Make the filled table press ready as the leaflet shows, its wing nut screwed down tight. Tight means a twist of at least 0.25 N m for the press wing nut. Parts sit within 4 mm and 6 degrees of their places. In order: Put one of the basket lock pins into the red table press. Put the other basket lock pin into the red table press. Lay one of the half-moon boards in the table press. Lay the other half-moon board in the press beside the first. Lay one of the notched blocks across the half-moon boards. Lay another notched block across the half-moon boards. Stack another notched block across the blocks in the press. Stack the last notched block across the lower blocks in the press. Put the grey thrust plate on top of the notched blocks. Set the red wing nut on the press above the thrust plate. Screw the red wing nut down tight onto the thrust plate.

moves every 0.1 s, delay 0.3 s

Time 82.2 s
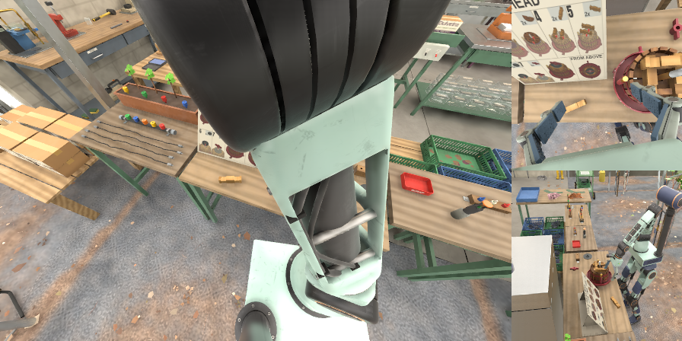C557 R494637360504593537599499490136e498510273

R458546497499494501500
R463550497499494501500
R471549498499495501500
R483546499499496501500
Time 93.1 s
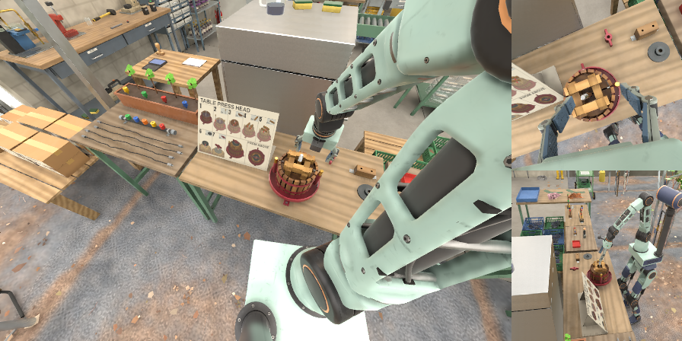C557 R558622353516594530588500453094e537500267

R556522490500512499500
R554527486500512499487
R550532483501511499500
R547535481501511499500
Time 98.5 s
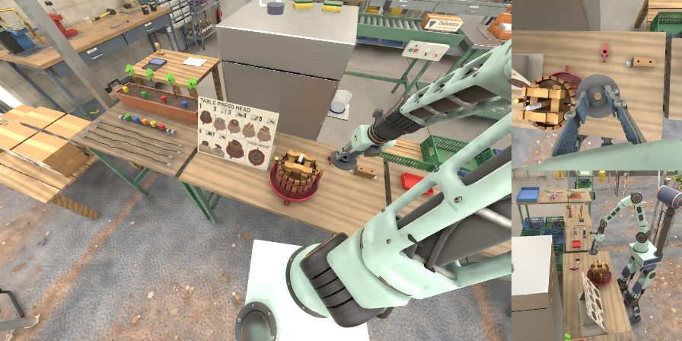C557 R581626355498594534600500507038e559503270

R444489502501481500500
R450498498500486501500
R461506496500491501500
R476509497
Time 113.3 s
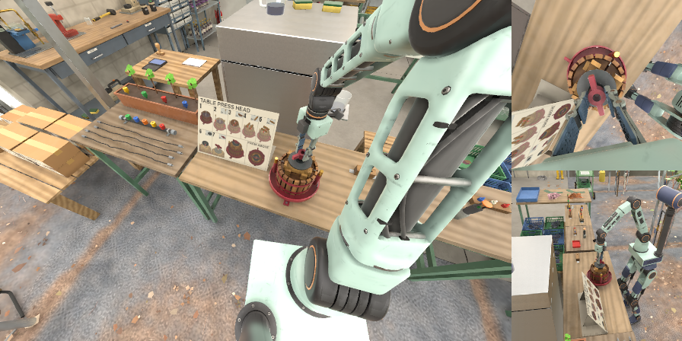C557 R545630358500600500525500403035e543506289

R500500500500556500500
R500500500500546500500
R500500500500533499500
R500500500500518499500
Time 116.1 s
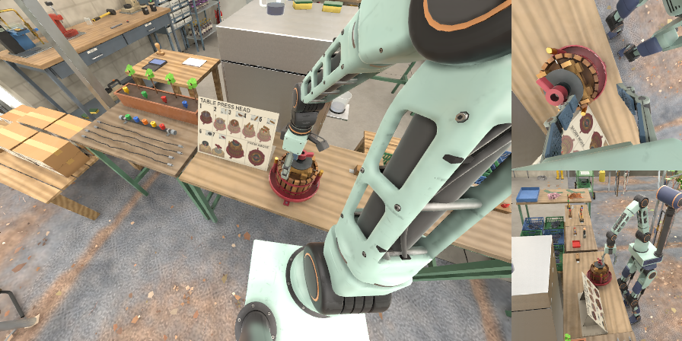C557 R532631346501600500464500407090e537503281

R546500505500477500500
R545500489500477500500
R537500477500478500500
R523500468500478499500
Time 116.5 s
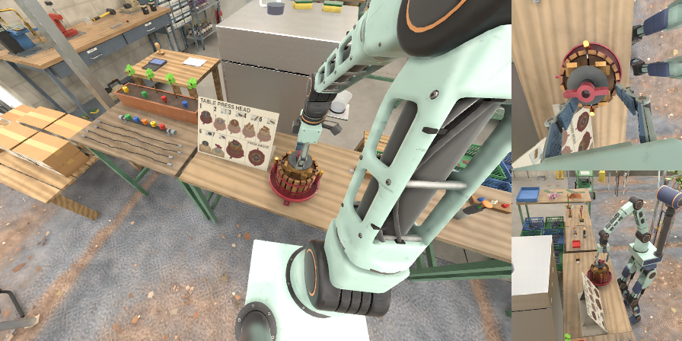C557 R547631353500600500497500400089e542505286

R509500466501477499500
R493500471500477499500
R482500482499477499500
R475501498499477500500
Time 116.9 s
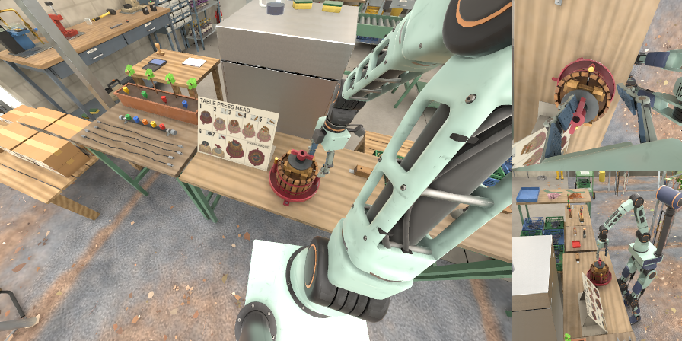C557 R557632344500600500527500404090e545504281

R473501513499477500500
R480501528499478500500
R490501538500478500500
R506501542500477500500
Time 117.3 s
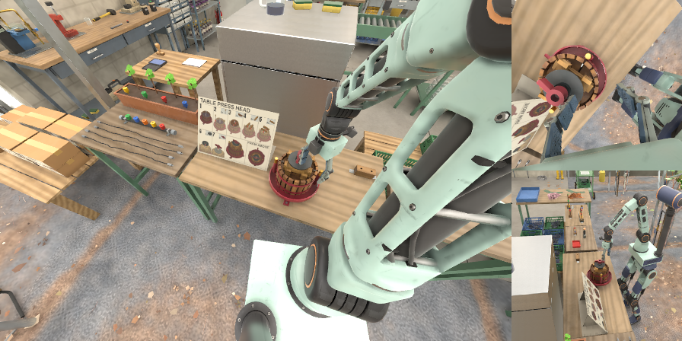C557 R548632340501600500561500421090e543502276

R520501541500477500500e519514529
R532501533501478501500
R539500520501478501500
R538500504501478500500
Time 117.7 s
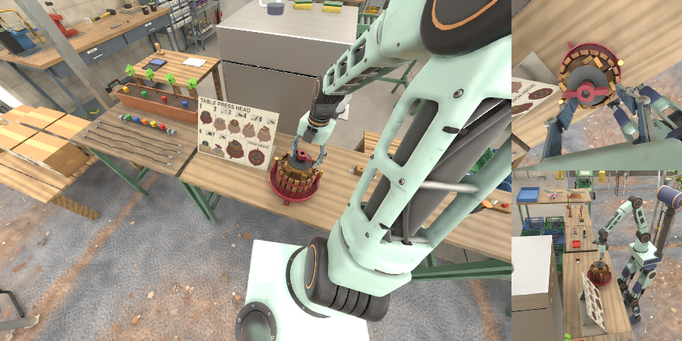C557 R549632356501600499585499447089e548507289

R533500491501478499500
R521500480501478499500
R508500474501478500500
R490500476500477500500
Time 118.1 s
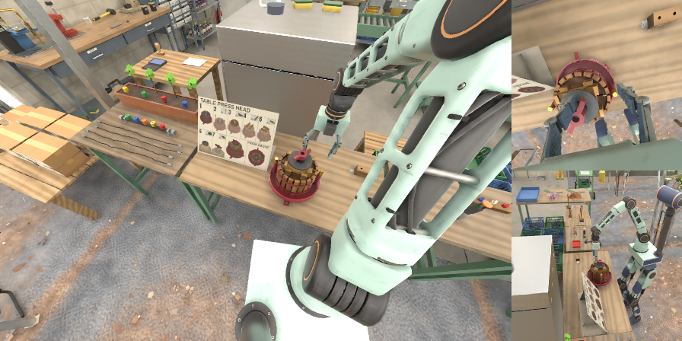C557 R563632361500600499596500473090e554510292

R476500483500477499500
R465501497499477499500
R461501511499477500500
R466501527499477501500
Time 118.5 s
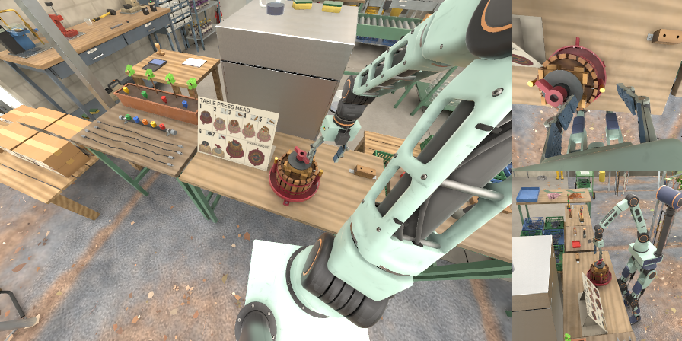C557 R564632352500600501600500507090e555507285

R474501538500477501500
R488501544500478500500
R501501544501478500500
R516501536501478501500
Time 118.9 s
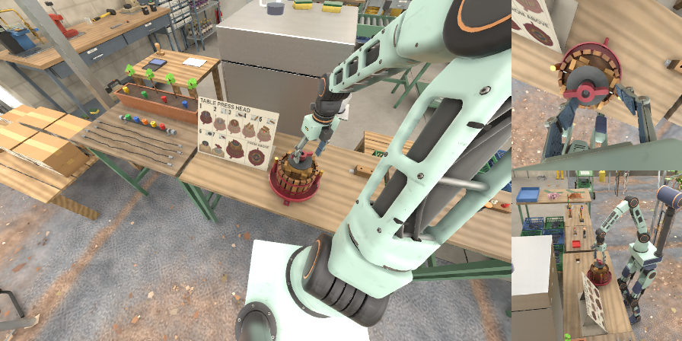C557 R550632358501600499591500540089e553507288

R526501524501478501500
R529500508501478500500
R525500493501478500500
R515500479500477500500
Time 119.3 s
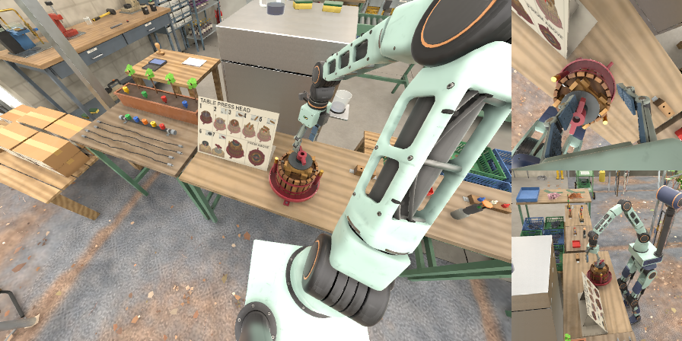C557 R553633376500600500569500572090e560517302

R502500471500477500500
R485500470500478500500
R472500473500477500500
R462501484500478500500
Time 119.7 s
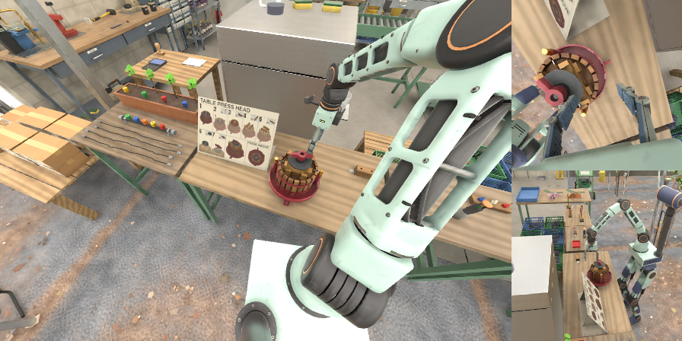C557 R560633371500600500545500589090e564516298

R459500495500479500500
R462501504499481500500e497504509
R472500507499485500500
R491500499499492501500
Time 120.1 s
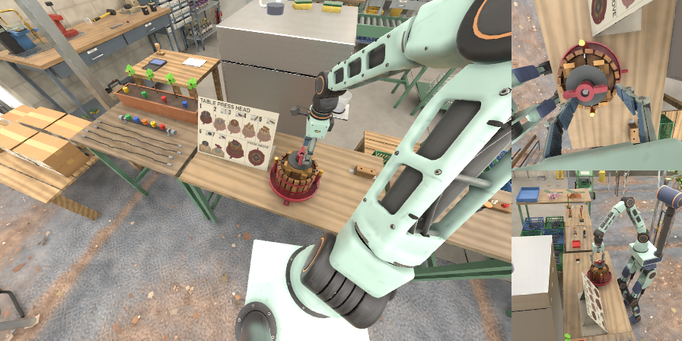C557 R548633361501600501513499599089e561511292

R507500489500498501500
R515500486
R516499490
R511500495
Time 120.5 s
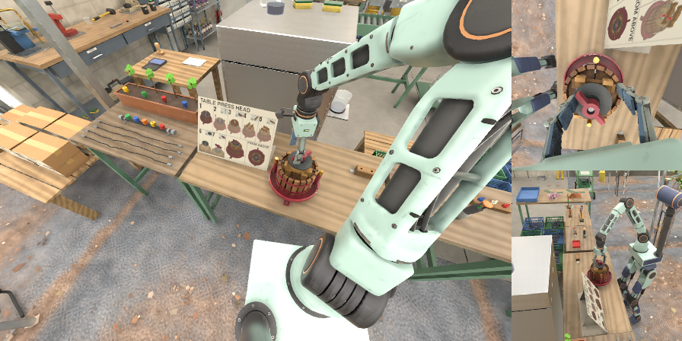C557 R539633361501600500494500600090e560512294

R506500498
hold
hold
hold
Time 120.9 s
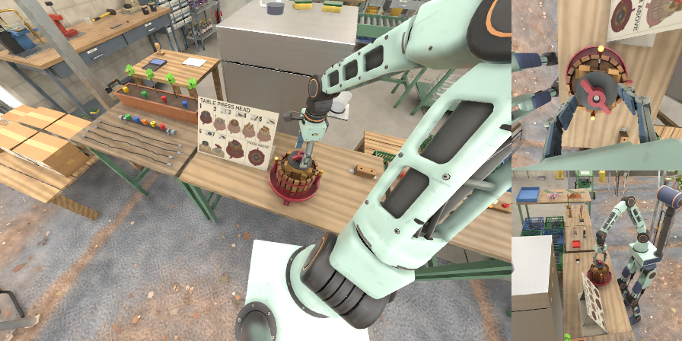C557 R545633358500600500495500600090e561510290

R500499500500503500460
R501498500500507500460
R501497500500512500460
R500498500500517500460
R499499500500526500460
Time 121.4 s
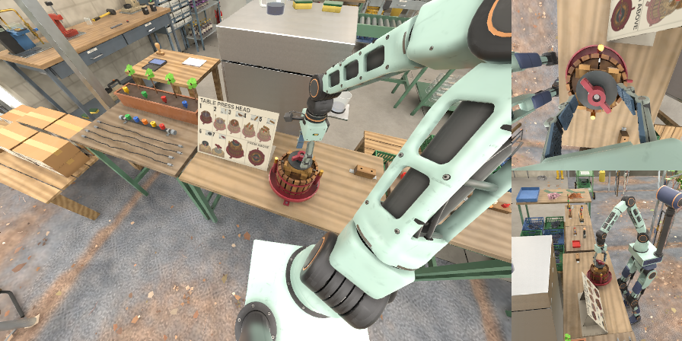C557 R545633357500600500497500600088e561510289

R499500500500535500460
R500500500500545500464
R500500500500553500500
R500500500500558500500
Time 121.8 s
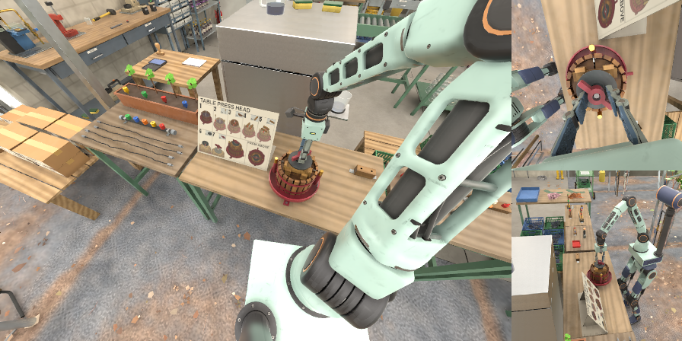C557 R545632358500600500523500597036e559509289

R500500500500557500500
R500500500500551500500
R500500500500544500500
R500500500500540500500
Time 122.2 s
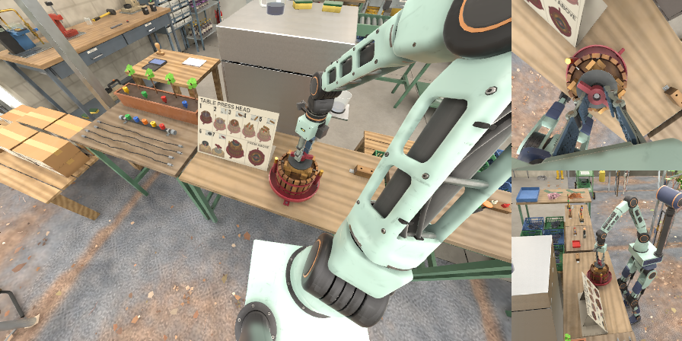C557 R545632357500600500583500555035e553508289

R500500500500540500500
R501500500500540500500
R501500500500539500500
R500500500500496500500
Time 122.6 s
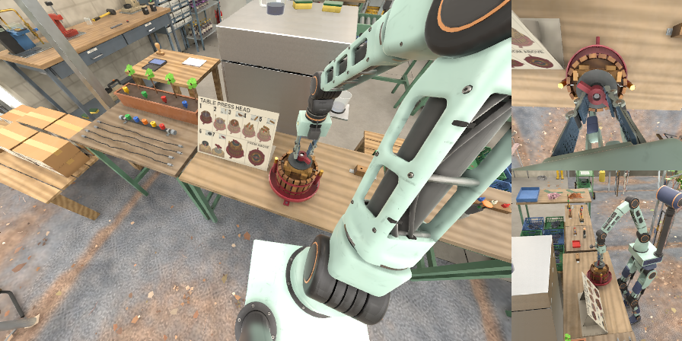C557 R545632357500600500599500489035e549507289

R500500500500482500500
hold
hold
hold
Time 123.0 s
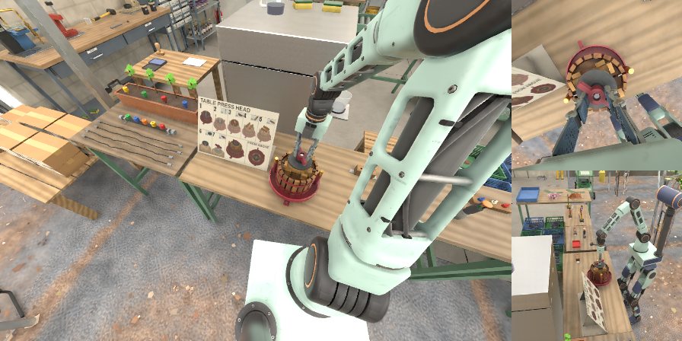C557 R545632357500600500593500463036e548507289

R500500500500498500525
hold
hold
hold
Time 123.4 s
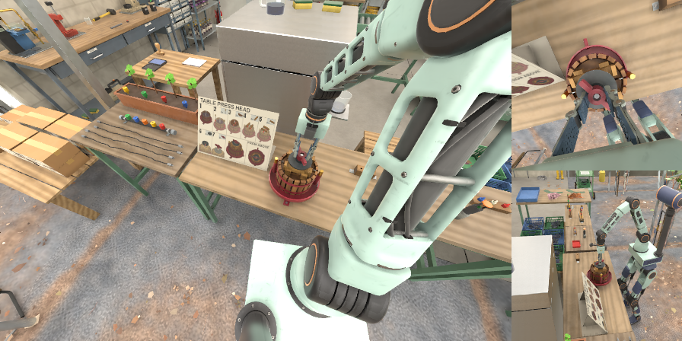C557 R545632358500600500594500465035e548507289

hold
hold
hold
R500498500
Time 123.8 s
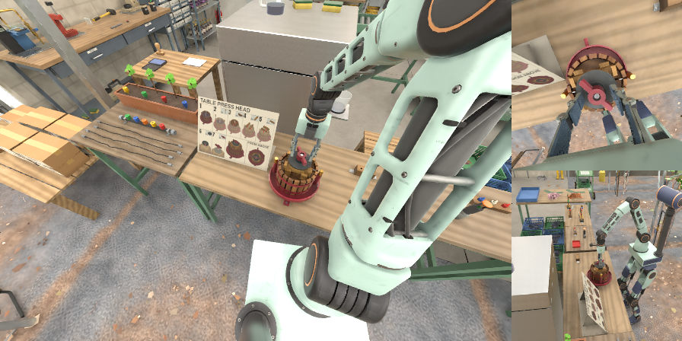C557 R545632358500600500594500466060e548507289

R500495500
R500487500
R500479501501499500510
R500472506504496499500
R501468512507493497525
R501464517511490496500
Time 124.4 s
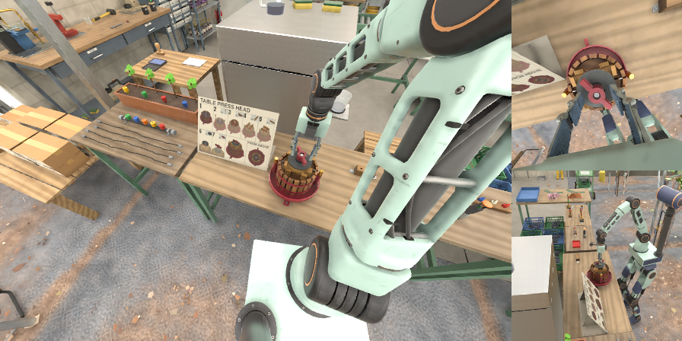C557 R545628357500600500594500466061e547506286

R501464520513487496520
R502466520514486497500
R502469520513488498500
R501478514510491499500
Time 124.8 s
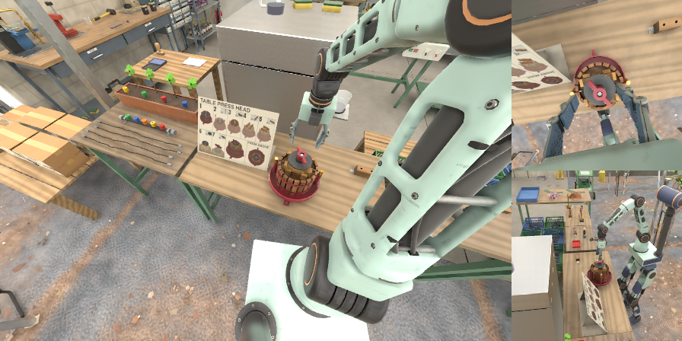C557 R545614363503599513598500478087e544502276

R500489507505495500500
R500496503
hold
hold
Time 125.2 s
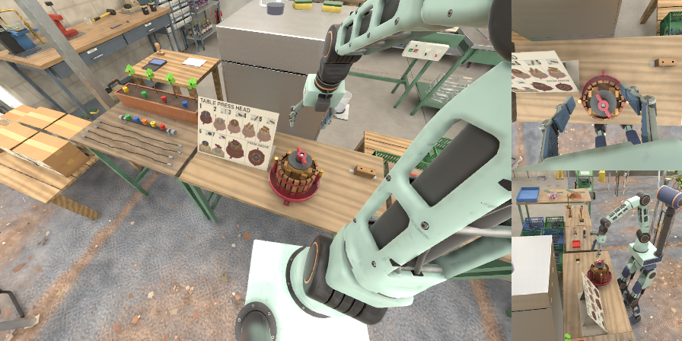C557 R546603370502595530600500494100e542500269

hold
hold
hold
hold
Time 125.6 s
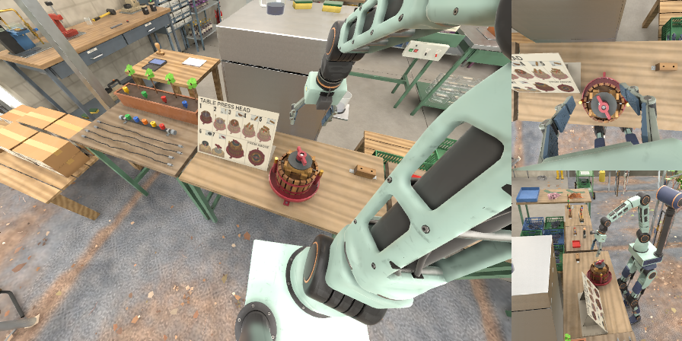C557 R546602371501595530600500495100e542500269

hold
hold
hold
hold
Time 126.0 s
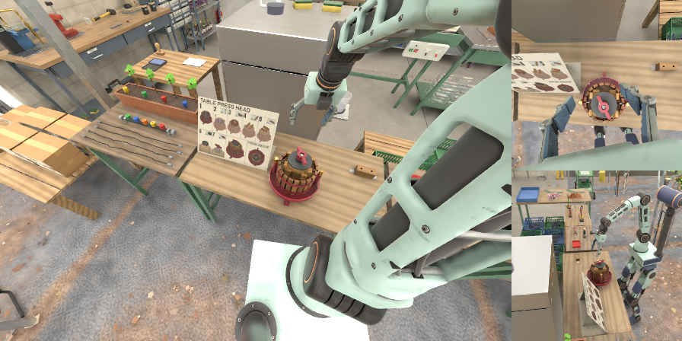C557 R546602371501595530600500495100e542500269

hold
hold
hold
hold
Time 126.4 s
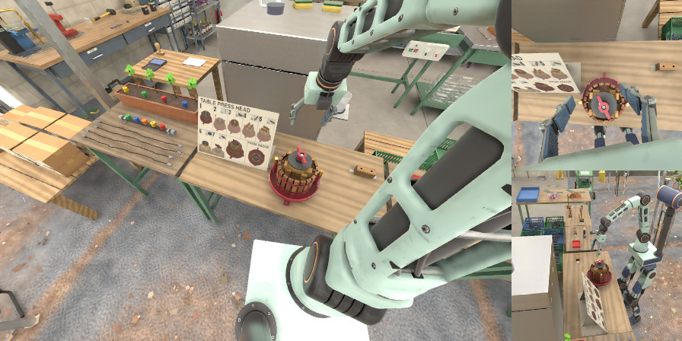C557 R546602371501595530600500495100e542500269

done
